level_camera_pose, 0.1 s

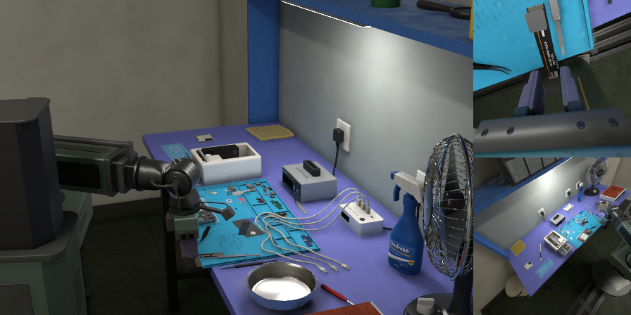R -122 738 1309, 5 100 0, 7 0 -100, 24. Camera 762, 0 36 93, 100 1 0
R469684577505600500507500400024

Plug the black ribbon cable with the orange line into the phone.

R466684577500600500507500400024
